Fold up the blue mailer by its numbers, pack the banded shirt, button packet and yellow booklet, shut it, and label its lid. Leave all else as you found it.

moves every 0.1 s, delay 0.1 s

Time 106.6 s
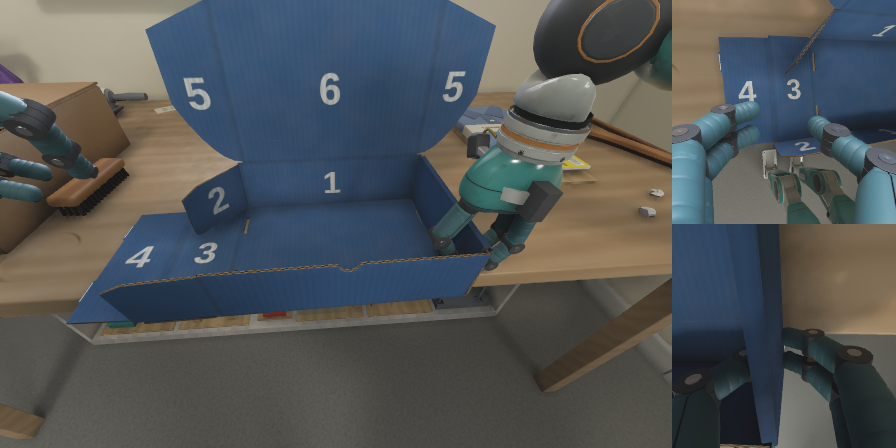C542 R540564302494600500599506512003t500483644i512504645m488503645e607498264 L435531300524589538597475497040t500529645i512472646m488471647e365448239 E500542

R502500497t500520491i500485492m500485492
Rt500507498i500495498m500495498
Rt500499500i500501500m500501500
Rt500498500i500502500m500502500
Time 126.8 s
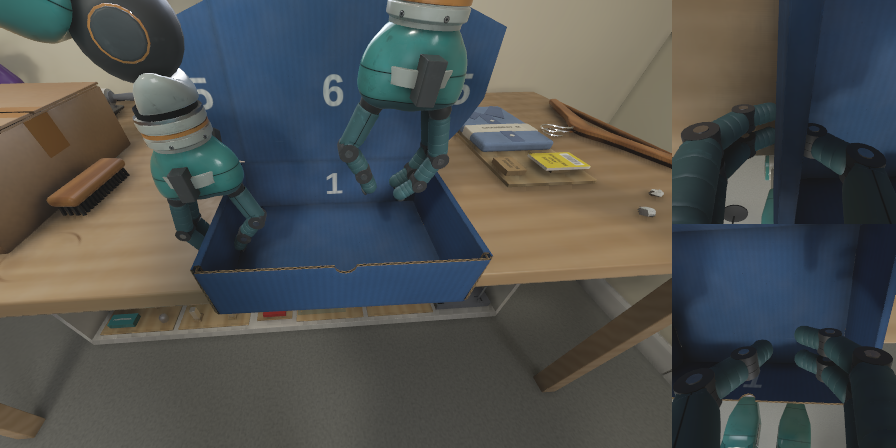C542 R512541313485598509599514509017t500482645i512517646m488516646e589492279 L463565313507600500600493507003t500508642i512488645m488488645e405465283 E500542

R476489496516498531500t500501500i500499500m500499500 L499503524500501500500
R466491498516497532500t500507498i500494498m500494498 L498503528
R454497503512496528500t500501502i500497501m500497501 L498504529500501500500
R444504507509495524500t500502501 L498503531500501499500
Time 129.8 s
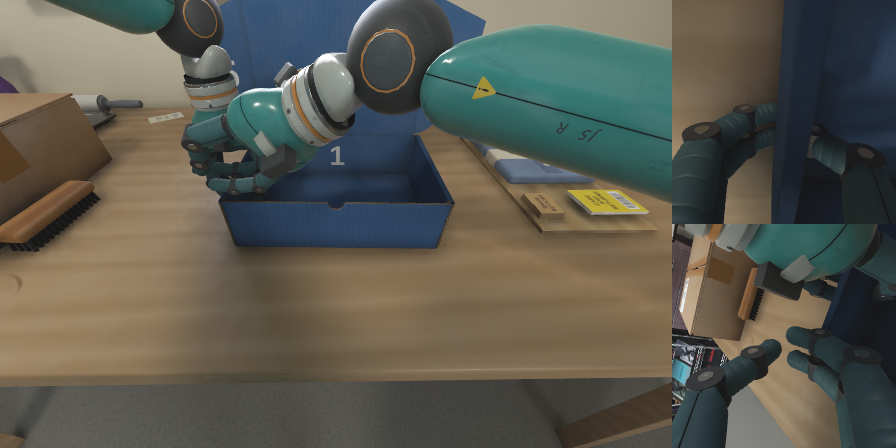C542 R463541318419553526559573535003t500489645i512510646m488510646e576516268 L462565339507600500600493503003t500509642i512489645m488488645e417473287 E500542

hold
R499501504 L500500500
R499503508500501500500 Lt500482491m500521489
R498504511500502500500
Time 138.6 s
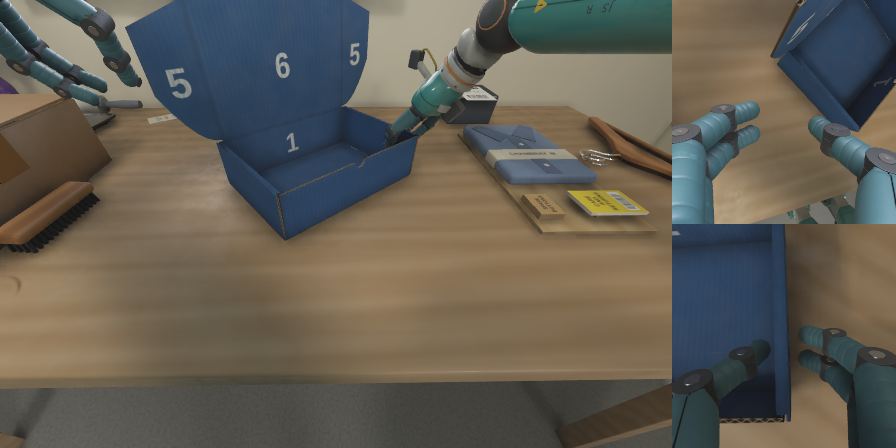C542 R530557374462583541576503565020t500481645i512519646m488518647e577494282 L432520333528589535596475487040t500529646i512472646m488472647e373450254 E500542

Rt500505500i500496500m500495500
Rt500505500i500496500m500495500
Rt500505500i500496500m500495500
Rt500505500i500496500m500495500
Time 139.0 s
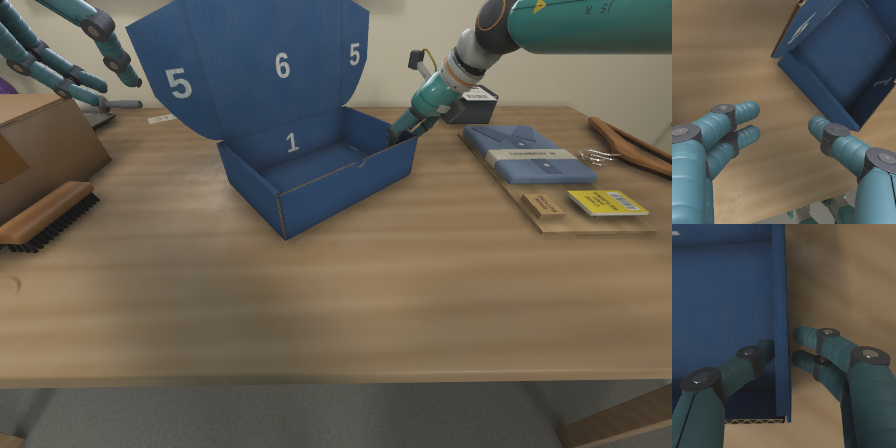C542 R530557374462583541576503565009t500487646i512514646m488513647e577494282 L432520333528589535596475487040t500529646i512472646m488472647e373450254 E500542

Rt500500499i500495500m500500499
Rt500499499i500495500m500500499
Rt500506498i500498499m500495498
Rt500516494i500493496m500489496
Rt500522490i500488494m500484494
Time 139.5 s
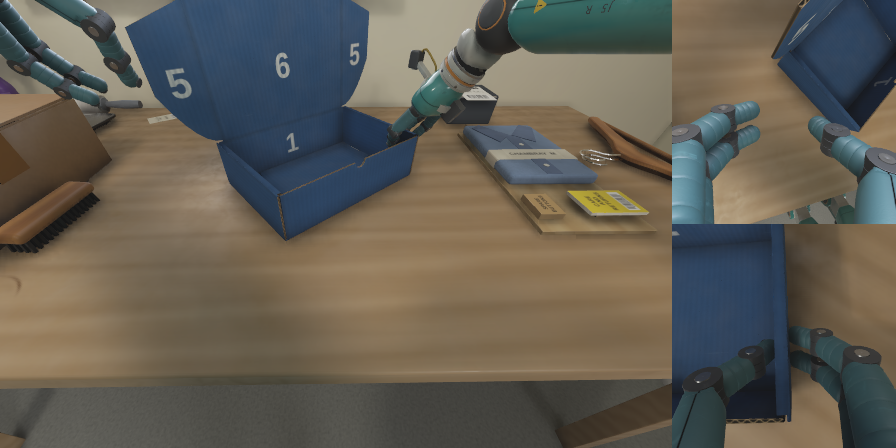C542 R530557374462583541576503565005t500489646i512511646m488511646e577494282 L432520333528589535596475487040t500529646i512472646m488472647e373450254 E500542

Rt500522489i500485493m500483493
hold
Rm500482492
Rt500520489
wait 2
R502500496500502500500
R504500491500505500500
R508501483500508500500
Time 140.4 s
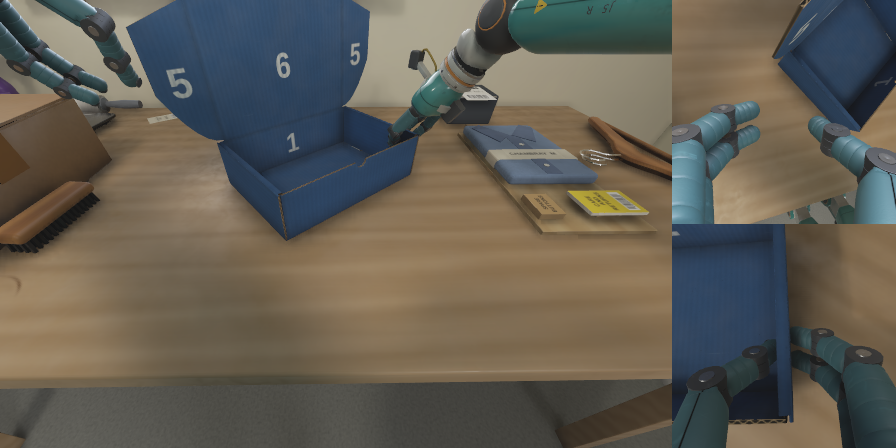C542 R530557373463583542578503563004t500490645i512511646m488511646e581494280 L432520333528589535596475487040t500529646i512472646m488472647e373450254 E500542

R510500474500512500500
R512501464500516500500e540509479
R511501457500519501500e538512476
R508502452499520501500e531512476
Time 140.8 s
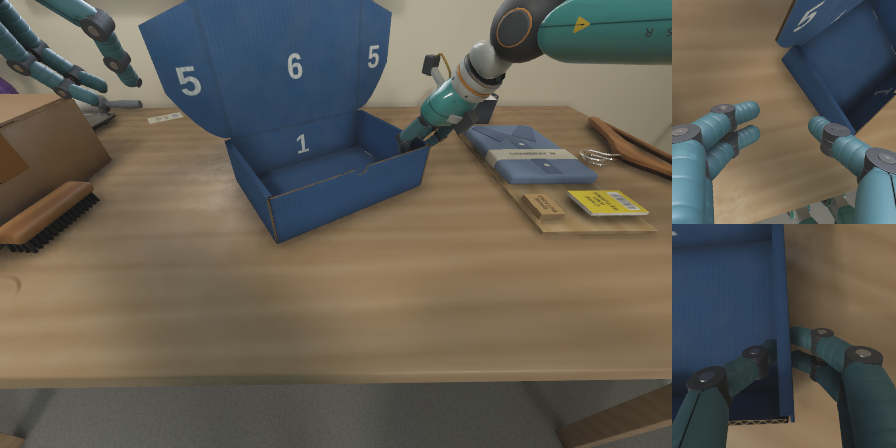C542 R535557361472583549588502547004t500490645i512511646m488511646e597498272 L432520333528589535596475487040t500529646i512472646m488472647e373450254 E500542

R505502450499521500500e522514478
R500502451499521500500
R497502453500521500500
R495502459500518500500
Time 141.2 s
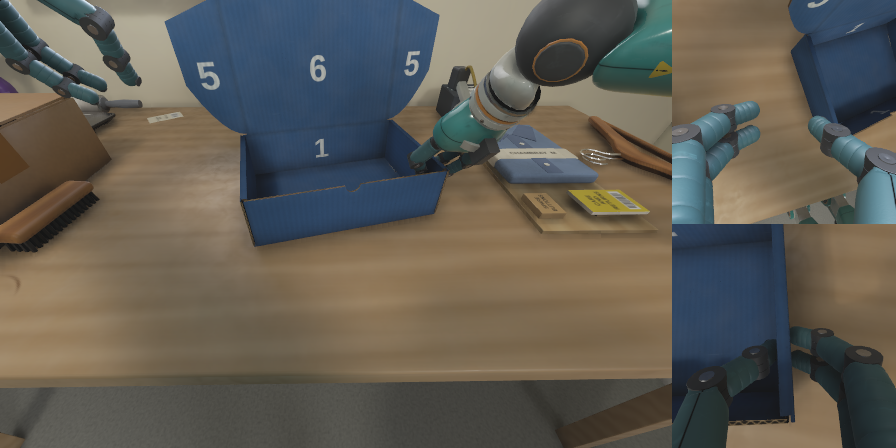C542 R537556340488583555598502518004t500490645i512511646m488511646e604504263 L432520333528589535596475487040t500529646i512472646m488472647e373450254 E500542

R494502467499514501500
R495501478499510500500
R497502487499506500500
R498502494
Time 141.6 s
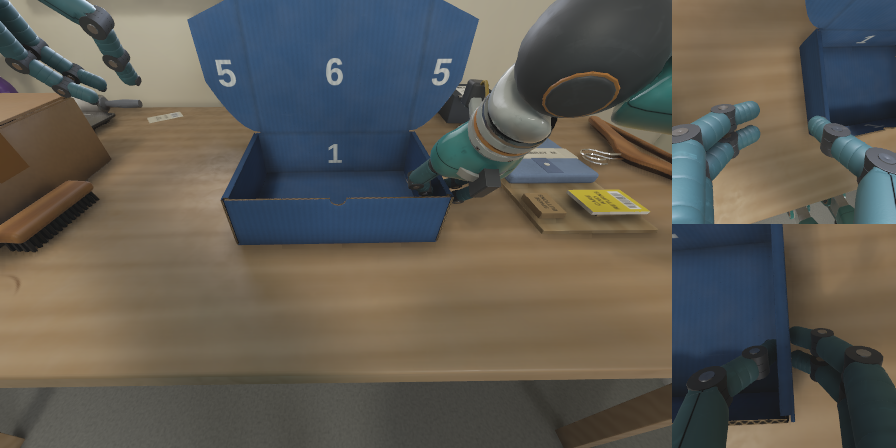C542 R535556327499582557600503499004t500490645i512511646m488511646e603508261 L432520333528589535596475487040t500529646i512472646m488472647e373450254 E500542

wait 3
Rt500510495i500493497m500490496
Rt500499500i500499500m500499500
Rt500499500i500501500m500501500
Rt500498500i500503500m500503500
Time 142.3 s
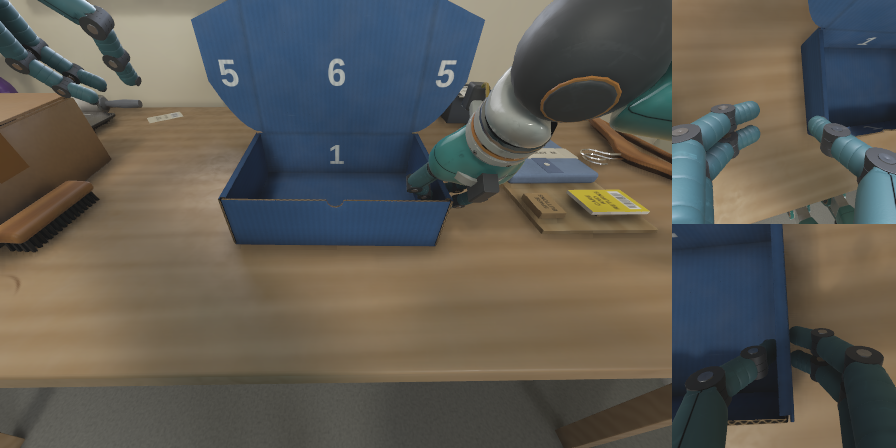C542 R535556326499583556600503498007t500488646i512512646m488512647e603508261 L432520333528589535596475487040t500529646i512472646m488472647e373450254 E500542

R499501500t500497500i500504500m500504500
Rt500491500i500508500m500508500
Rt500490500i500509500m500508500
Ri500506500
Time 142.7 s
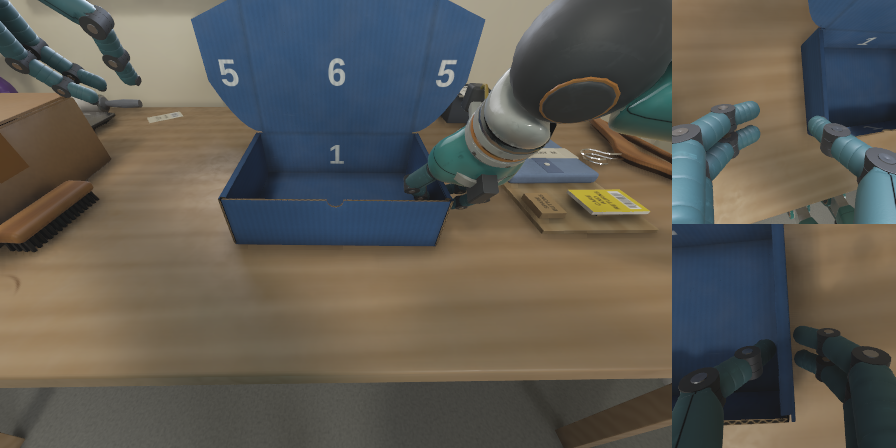C542 R535556326499583556600503498022t500480646i512519646m488519647e602508261 L432520333528589535596475487040t500529646i512472646m488472647e373450254 E500542

hold
hold
R500496500499500500500
R500489500497500500500
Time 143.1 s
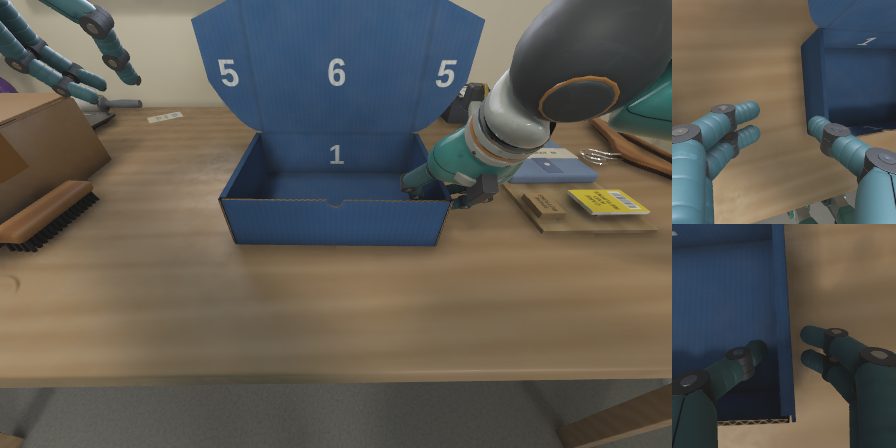C542 R535556326499583555600503498028t500477646i512522646m488522647e602508261 L432520333528589535596475487040t500529646i512472646m488472647e373450254 E500542

R500479502493499501500
R500470504489498502500
R498470507485497508500
R495479512481495517500
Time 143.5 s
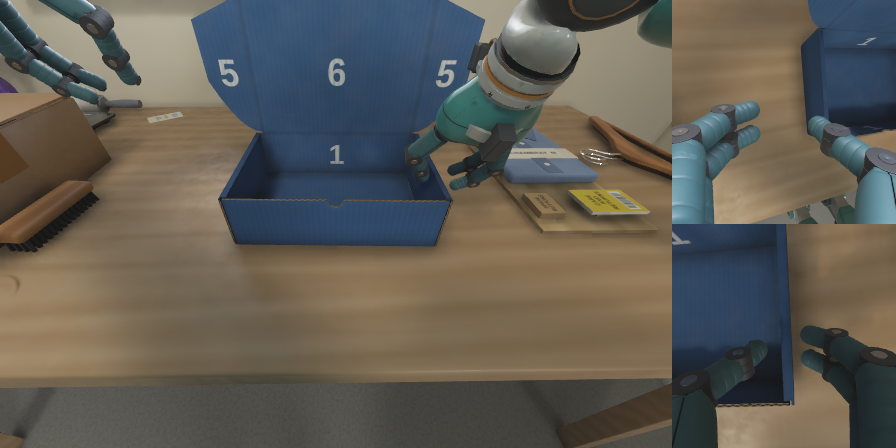C542 R534545328493590542600508500028t500477646i512522646m488522647e603501266 L432520333528589536596475487040t500529646i512472646m488472647e373450254 E500542

R493488517478494525500
R491494519477493530500
R490496517480494528500
R492498513485495521500
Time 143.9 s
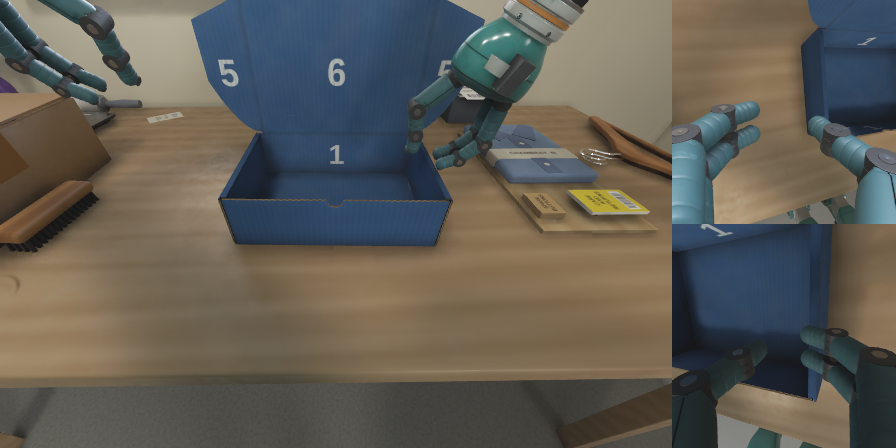C542 R530541335454588510589546500028t500477646i512522646m488522647e600499269 L432520333528589535596475487040t500529646i512472646m488472647e373450254 E500542

R495499507491497512500
R498500502496499505500
hold
hold
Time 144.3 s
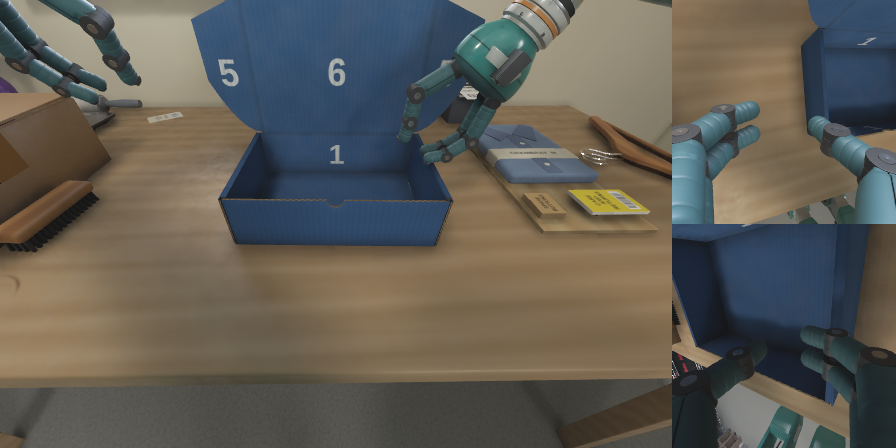C542 R528541336444583501583556498028t500477646i512522646m488522647e597500271 L432520333528589535596475487040t500529646i512472646m488472647e373450254 E500542

hold
R500504500
R499508500
R499512499
R500513499
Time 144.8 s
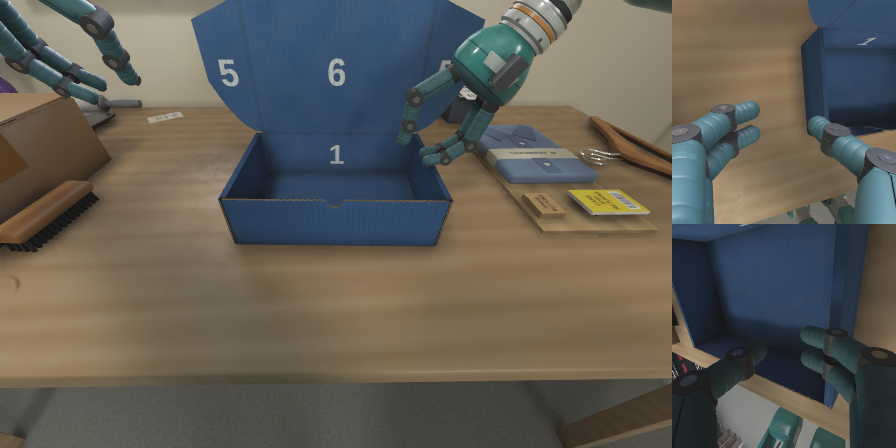C542 R528543336444583501583556498028t500477646i512522646m488522647e596501270 L432520333528589535596475487040t500529646i512472646m488472647e373450254 E500542

R500512500
R500512500
R500515500i500504501m500504501e496509497
R500517500i500506502m500506502
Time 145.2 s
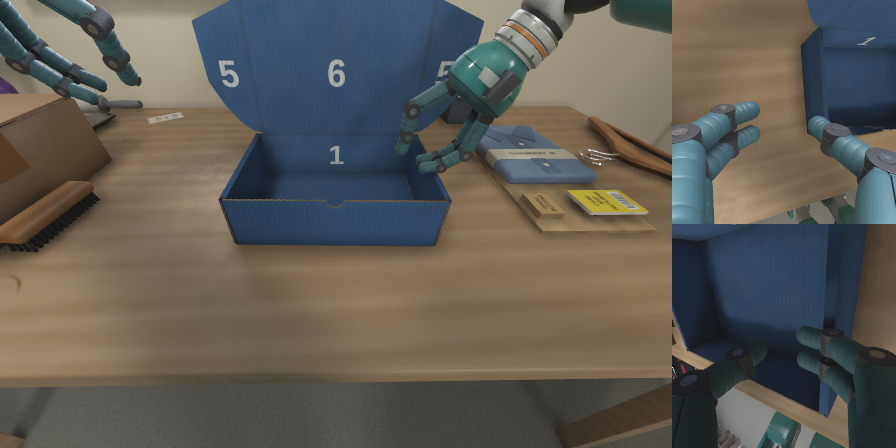C542 R529546337445583502583555498023t500477646i512517645m488517645e595502270 L432520333528589536596475487040t500529646i512472646m488472647e373450254 E500542

R499516500i500509503m500509503
Ri500511504m500511504
Ri500513504m500514504
Ri500515505m500515505
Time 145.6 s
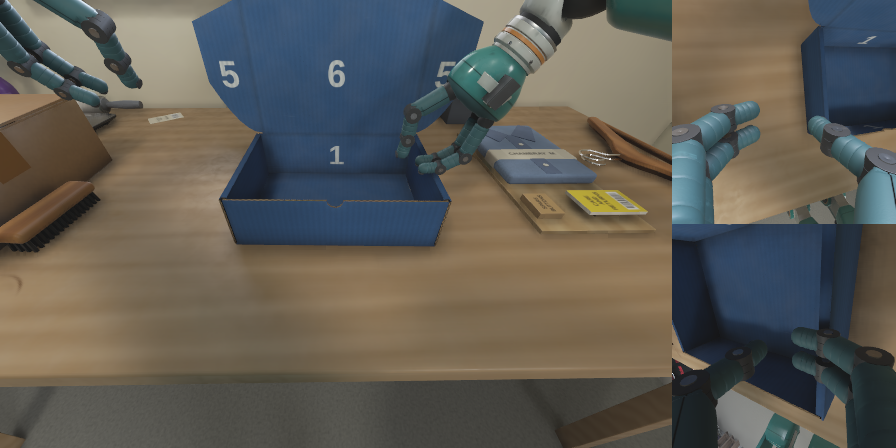C542 R529547337445584502584555498020t500477646i512515644m488514644e595503271 L432520333528589535596475487040t500529646i512472646m488472647e373450255 E500542

Ri500516505m500516505
Ri500518505m500518505
Ri500518504m500518504
R499515500i500519504m500519504
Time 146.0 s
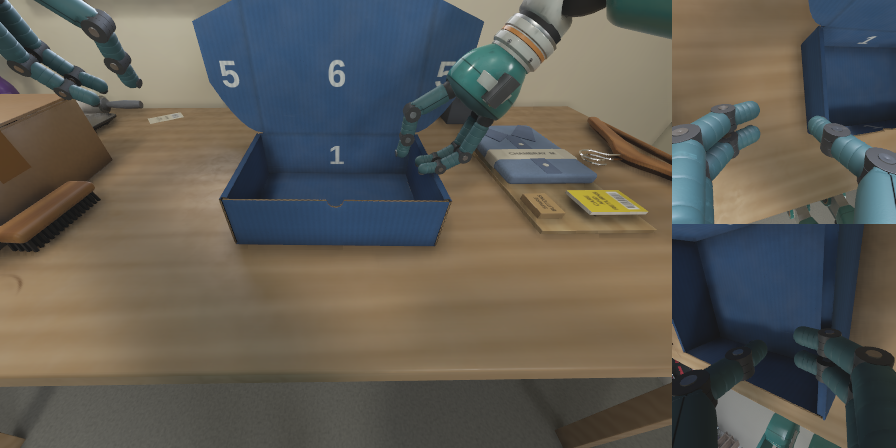C542 R529546337445584502584555498023t500477646i512517646m488517646e595503271 L432520333528589535596475487040t500529646i512472646m488472647e373450255 E500542

R499514500i500519504m500520504
R500510500i500520504m500520504
R500503500i500520503m500520503
R503492499
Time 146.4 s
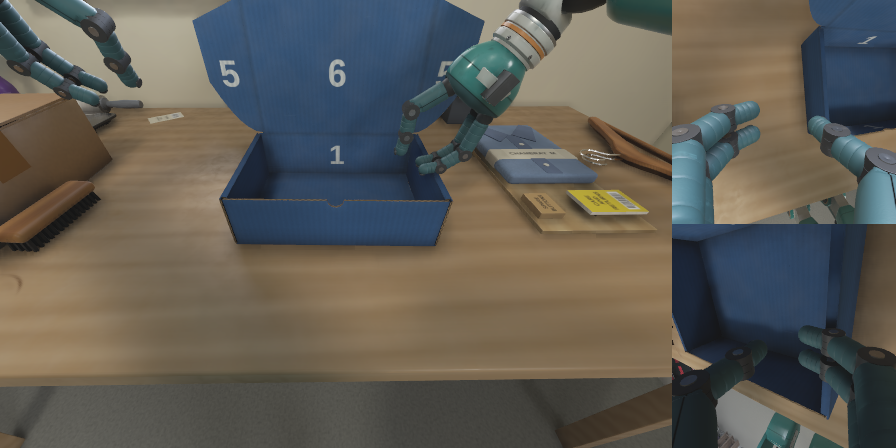C542 R528545337445584502584555498029t500477646i512523648m488523648e595502271 L432520333528589535596475487040t500529646i512472646m488472647e373450255 E500542

R509480498
R525469495i500508501m500506500
R542466493502500500500t500493500i500498498m500498498
R553474500505501495500t500484500i500502498m500502498
